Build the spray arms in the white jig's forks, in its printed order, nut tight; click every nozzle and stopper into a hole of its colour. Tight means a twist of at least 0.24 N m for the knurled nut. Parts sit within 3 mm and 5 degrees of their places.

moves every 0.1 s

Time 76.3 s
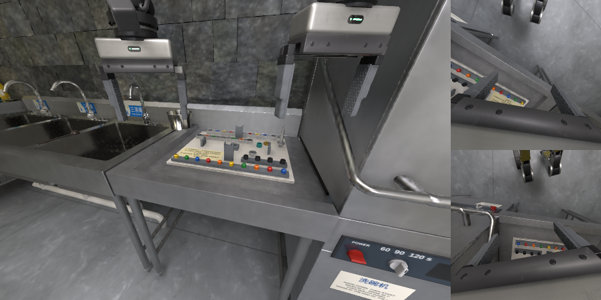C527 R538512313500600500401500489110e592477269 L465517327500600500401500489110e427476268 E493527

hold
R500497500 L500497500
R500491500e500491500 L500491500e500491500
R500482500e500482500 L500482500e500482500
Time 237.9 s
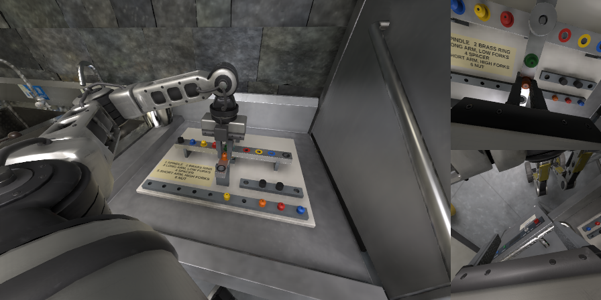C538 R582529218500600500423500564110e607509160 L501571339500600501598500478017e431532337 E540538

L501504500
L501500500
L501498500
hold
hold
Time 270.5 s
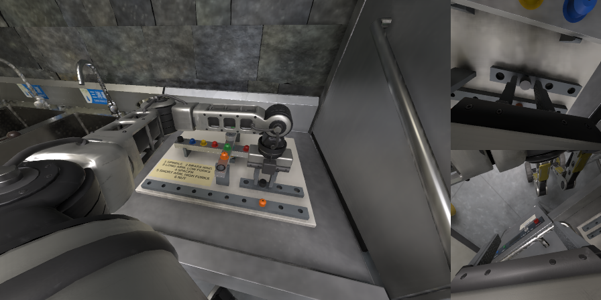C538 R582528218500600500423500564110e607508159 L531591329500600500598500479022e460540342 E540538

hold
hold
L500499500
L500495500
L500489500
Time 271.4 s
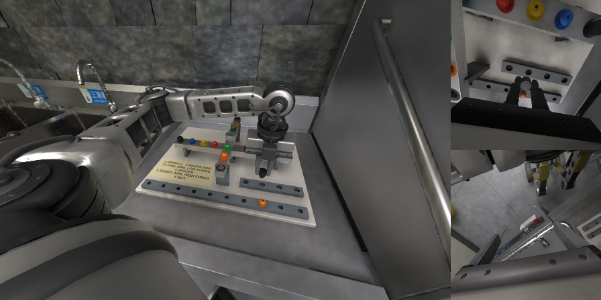C538 R582528218500600500423500564110e606508159 L528577329501600500598499479021e459535343 E540538

L466471497
L460477497500500501500
L457479497
L457480497
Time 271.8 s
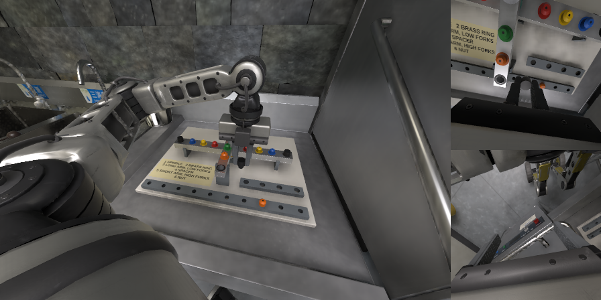C538 R582528218500600500423500564110e607508159 L510566328500600500598500479021e444530341 E540538

L461485497
L468492498
L481502499
L493508499
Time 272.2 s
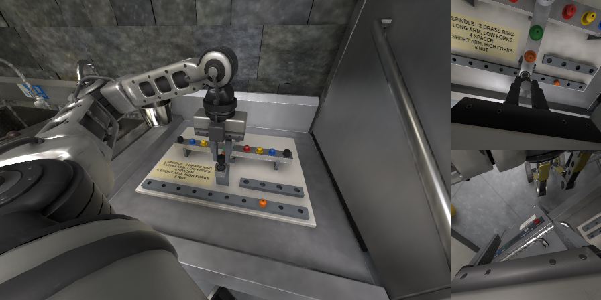C538 R582528218500600500423500564110e607508159 L499564327500600500598500479021e430529336 E540538

L499507500
hold
hold
hold
L500503500
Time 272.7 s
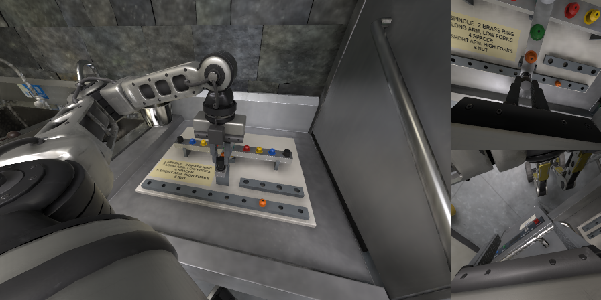C538 R582528218500600500423500564110e607508159 L499566327500600500598500479021e430529336 E540538

L500506501
L500508501500501500500
L500510500
L500513500
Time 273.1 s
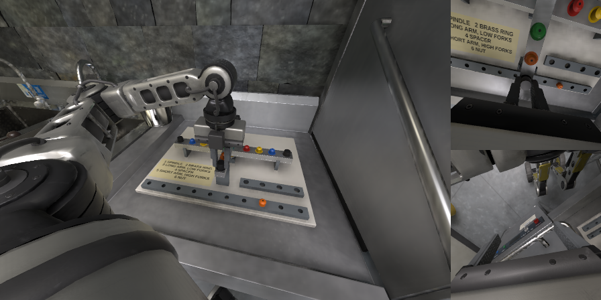C538 R582528218500600500423500564110e607508159 L499570327500600500598500478021e429530336 E540538

L500514500
L500514500
L500516500e497500499
L500517500e498500499
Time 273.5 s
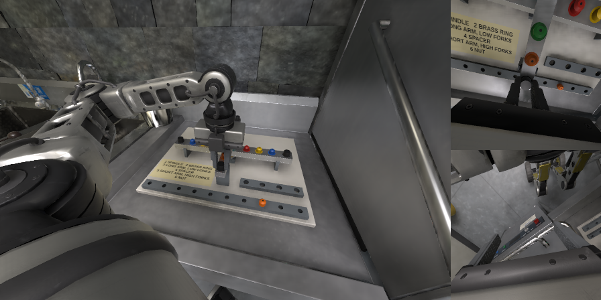C538 R582529218500600500423500564110e607508160 L499570328500600501598500479021e428530336 E540538

L500516500e498503499
L500510500e500503500
L500503500e501501500
L500500500499500500500
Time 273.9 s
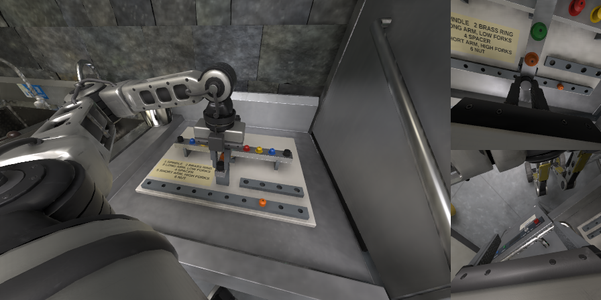C538 R582528218500600500423500564110e607508159 L499570327500600500598500478021e428530335 E540538

L501499500
L501498500
hold
hold
R500501500 L500500500500500500500
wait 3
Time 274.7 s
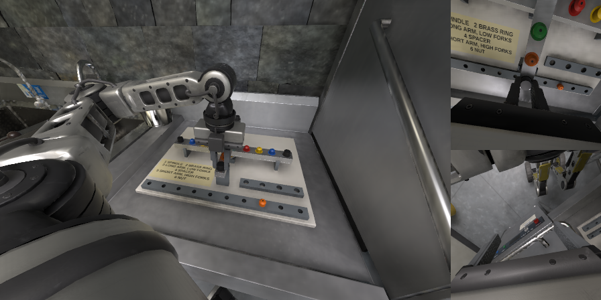C538 R582529218500600500423500564110e607508159 L499570327500600500598500479021e428530335 E540538

L500500500500500500514
hold
hold
hold
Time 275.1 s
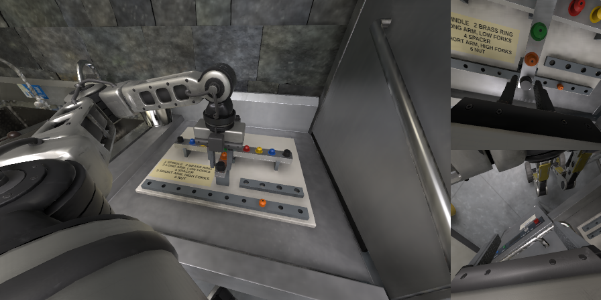C538 R582529218500600500423500564110e607508159 L499570327500600501598500479035e428530335 E540538

L500498500
L500492500
L502485499
L505476497
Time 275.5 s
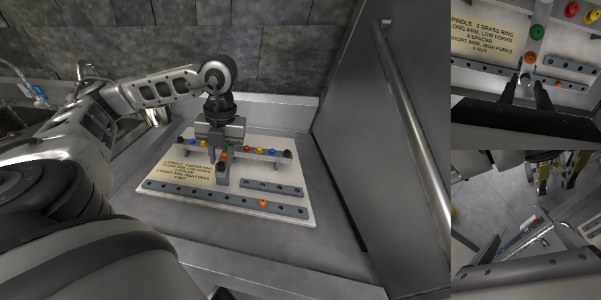C538 R582529218500600500423500564110e607508159 L499565327500600500598500479035e429529336 E540538

L513478493
L525497487
L535515482
L538522480499500500500
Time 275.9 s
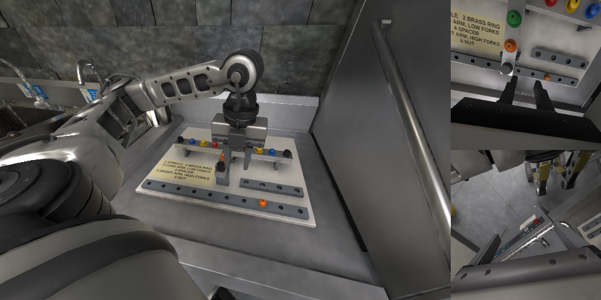C538 R582529218500600500423500564110e607508159 L511566320500600500598500478035e442528340 E540538

L538523480
L537524480
L532526483
L521530489e521511500
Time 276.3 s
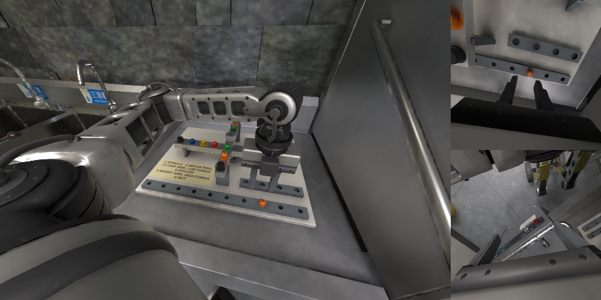C538 R582529218500600500423500564110e607508159 L526577313500600500598500479035e460533343 E540538

L510529495
L503521498
L501512500
L500506500
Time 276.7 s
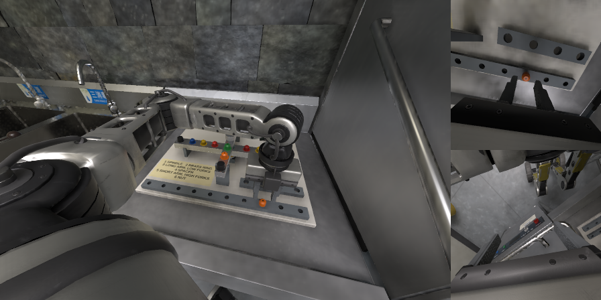C538 R582528218500600500423500564110e607508159 L528585312500600500598500479035e463537342 E540538

hold
hold
L500502501
L501506501
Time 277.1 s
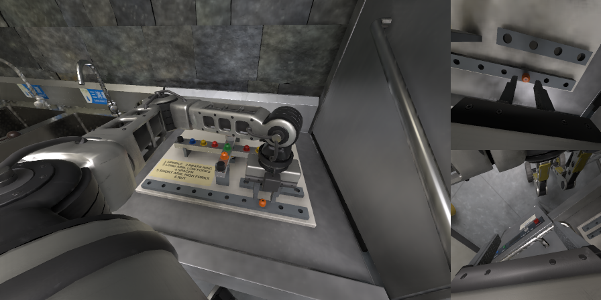C538 R582528218500600500423500564110e607508160 L528586312500600500598500479035e462537342 E540538

L501511501
L500513500
L500511500
L500508500
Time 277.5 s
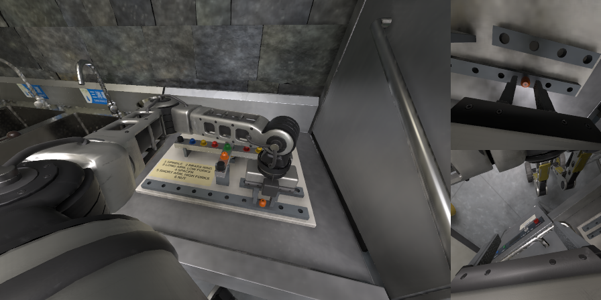C538 R582528218500600500423500564110e607508159 L528591312500600500598500479035e462539342 E540538

hold
L500501500
L500500500500500500465
hold
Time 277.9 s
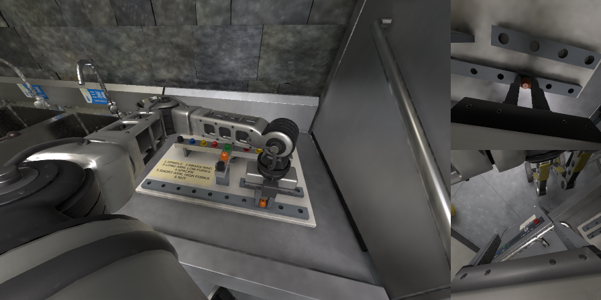C538 R582528218500600500423500564110e607508159 L528591312500600500598500479018e462540342 E540538

hold
hold
L500499500
L500493500
L500486501
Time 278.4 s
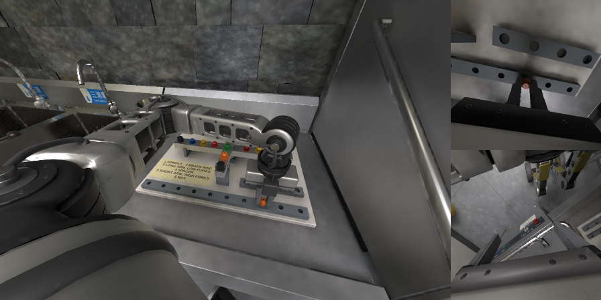C538 R582528218500600500423500564110e607508159 L528589312500600500598500478017e462539342 E540538

L499475504
L498467511
L494470528
L491477543
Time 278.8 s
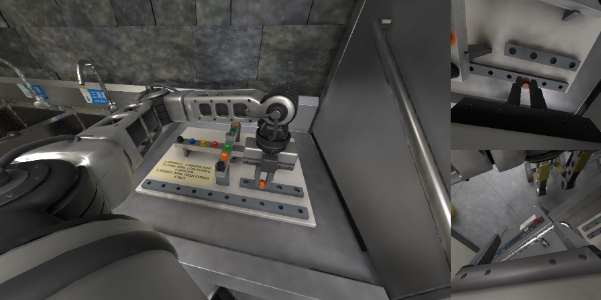C538 R582528218500600500423500564110e607508160 L526577321500600500598500479017e459534343 E540538

L490482550
L489485552
L489485552
L489485552
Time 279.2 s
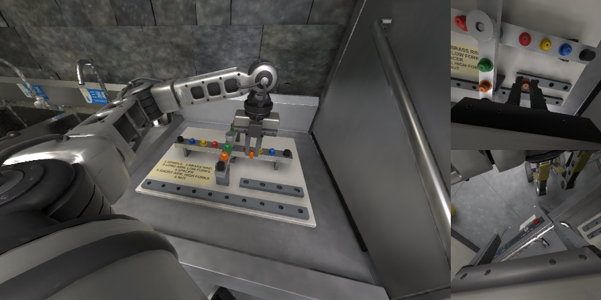C538 R582528218500600500423500564110e607508159 L521570344500600499598500478017e451531342 E540538

L490485552
L490484552
L490485551
L490485552
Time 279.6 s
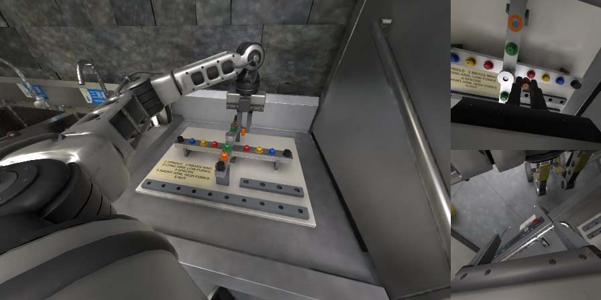C538 R582528218500600500423500564110e607508159 L517563366500600499598500479017e451528342 E540538

L490485552
L490487550
L492499543
L494512533
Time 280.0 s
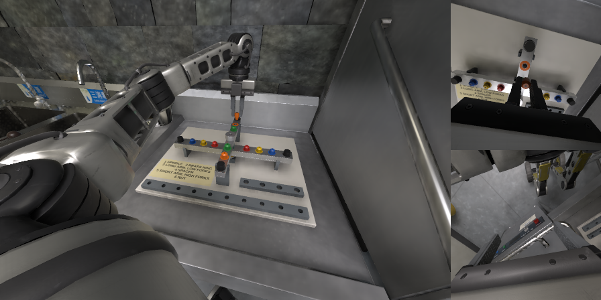C538 R582528218500600500423500564110e607508159 L512560387500600499598499479017e458524343 E540538

L497518519
L500516506
L501509500
hold
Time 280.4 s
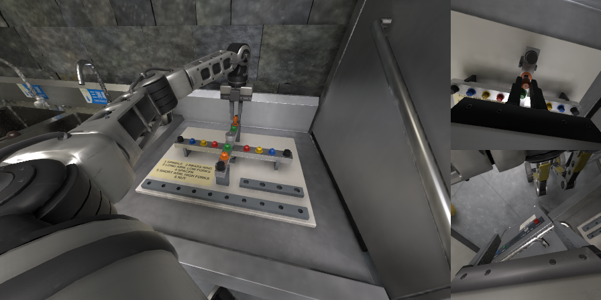C538 R582528218500600500423500564110e607508159 L512565390500600500598500478017e460526343 E540538

L500501500
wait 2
L501503500
L501506501
L501508501
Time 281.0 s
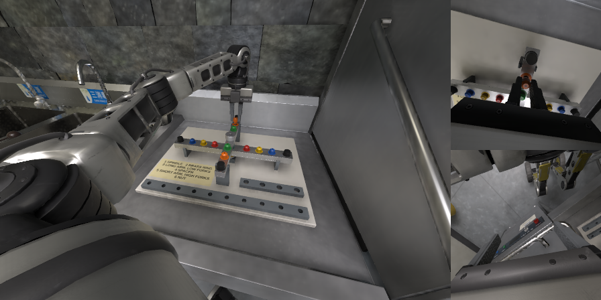C538 R582528218500600500423500564110e607508159 L512567390500600500598500479017e460527343 E540538

L500510500
L500513500
L500516500
L500517500
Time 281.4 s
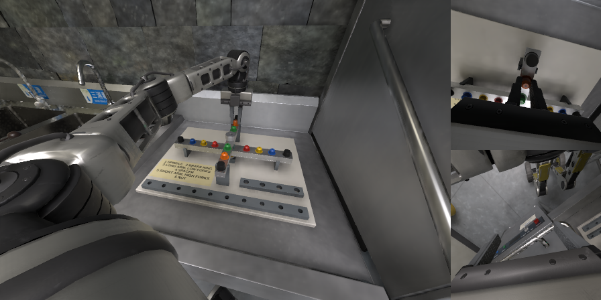C538 R582529218500600500423500564110e607508160 L512570390501600500598500479017e459529343 E540538

L500518500
L500516500
L500515500
L500509500
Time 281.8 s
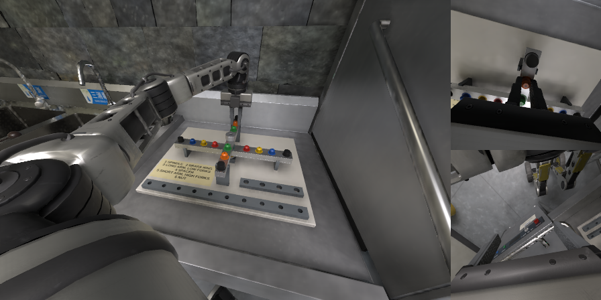C538 R582529218500600500423500564110e607508160 L512570390501600501598500479017e459529343 E540538

L500503500
L500500500
L500499500
L500498500
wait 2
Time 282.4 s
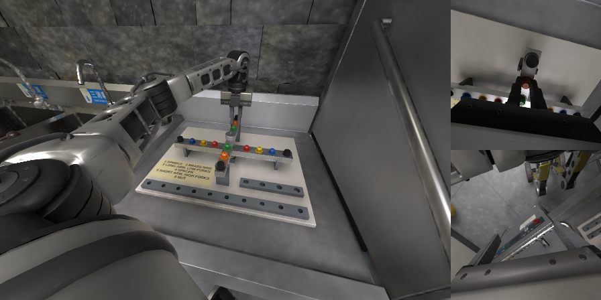C538 R582528218500600500423500564110e607508159 L512570390500600500598500479017e459528343 E540538

L500498500501500500515
hold
hold
hold
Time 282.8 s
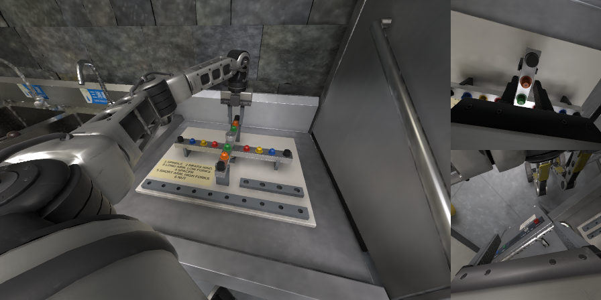C538 R582528218500600500423500564110e607508160 L512570390500600501598500479032e459528343 E540538

L500498500
L500492500
L500482498
L499471496
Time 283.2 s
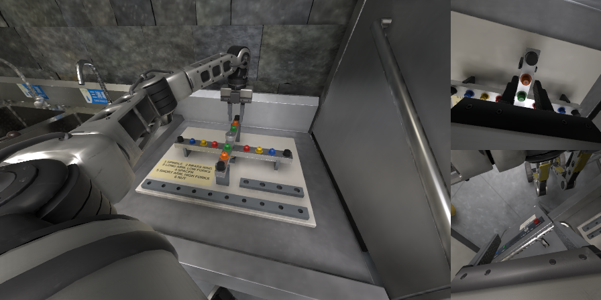C538 R582528218500600500423500564110e607508159 L512566390500600501598500479032e459527343 E540538

L493465489500500500540e492483499
L485466477500500500540e475483497
L479470468500499500540e465483495
L477474464499500500540e462480491
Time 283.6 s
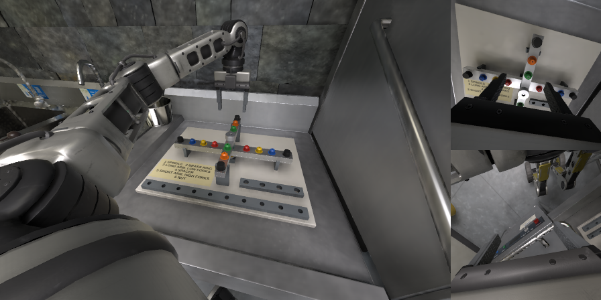C538 R582529218500600500423500564110e607508159 L507551381500600501598500479078e450519341 E540538

L477477464499500500532e465484490
L479479467e471488490
L484484474e480490492
L489490483
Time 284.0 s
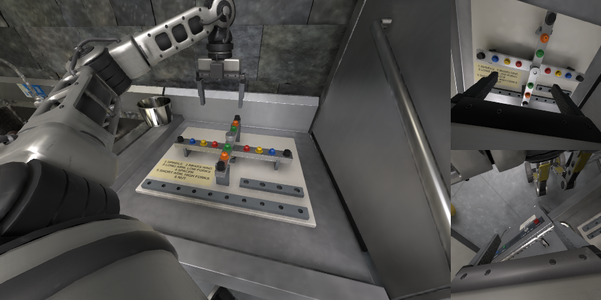C538 R582528218500600500423500564110e607508160 L498542367500600501598500479110e437513337 E540538

L494494491
hold
L500500499
hold
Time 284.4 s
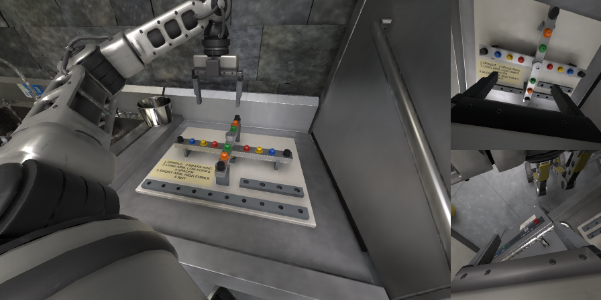C538 R582528218500600500423500564110e607508159 L496540364500600501598500479110e435513336 E540538

hold
hold
hold
hold
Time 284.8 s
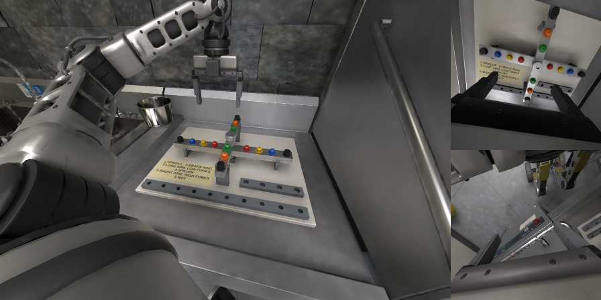C538 R582528218500600500423500564110e607508159 L496541364500600500598500479110e435513336 E540538

hold
hold
hold
hold
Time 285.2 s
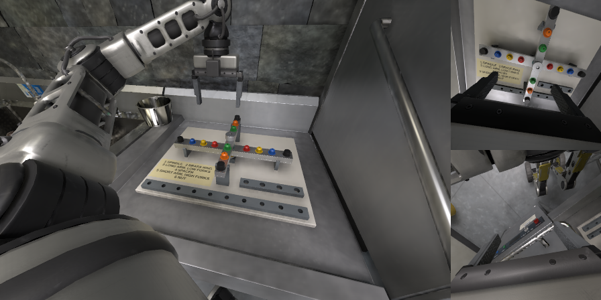C538 R582528218500600500423500564110e607508159 L496541364500600500598500479110e435513336 E540538

done
